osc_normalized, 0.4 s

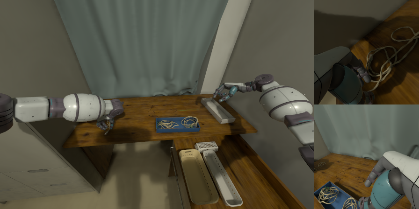R 811 -437 355, -22 66 -72, 91 40 8, 16, tips 21 33 153, 23 84 155, 9 54 93. L 739 383 131, 0 3 -100, -8 -100 -3, 24, tips 22 -35 153, 30 -80 154, 6 -79 154. Base. Head 0 35. Camera 173 0 751, 81 0 -58, 0 -100 0

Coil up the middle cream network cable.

[0.000, 0.000, 0.000, 0.000, 0.000, 0.000, 0.73, 0.000, 0.000, 0.000, 0.000, 0.000, 0.000, 0.000, 0.000, 0.000, -0.001, -0.003, -0.093, 0.003, -0.012, -0.013, 0.66, 0.001, -0.022, -0.003, -0.002, 0.013, -0.002, 0.000, 0.007, -0.003, 0.000, 0.000, 0.000, 0.000, 0.000]
